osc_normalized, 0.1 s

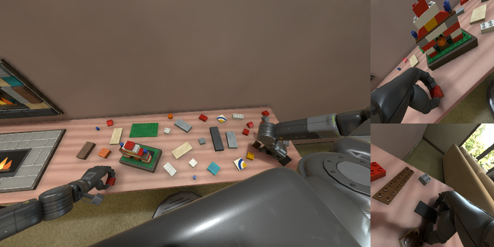R 176 -547 -4, 0 -1 -100, -52 -85 0, 27, tips 16 18 107, 16 75 107, 6 44 75, -10 40 66, -22 39 60. L 312 251 26, 0 0 -100, -90 43 0, 26, tips 15 -25 124, 24 -67 125, 6 -66 125, -10 -40 60, -21 -39 54. Base. Head -20 54. Camera 58 -25 664, 55 -20 -81, -34 -94 0

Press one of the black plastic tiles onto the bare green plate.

[0.000, 0.000, 0.000, 0.000, 0.000, 0.000, 0.41, 0.000, 0.000, 0.000, 0.000, 0.000, 0.000, 0.000, 0.000, 0.000, 0.000, 0.000, 0.000, 0.000, 0.000, 0.000, 0.000, 0.000, 0.000, 0.000, 0.000, 0.000, 0.76, 0.000, 0.000, 0.000, 0.000, 0.000, 0.000, 0.000, 0.000, 0.000, 0.000, 0.000, 0.000, 0.000, 0.000, 0.000, 0.000, 0.000, 0.000, 0.000, 0.000]
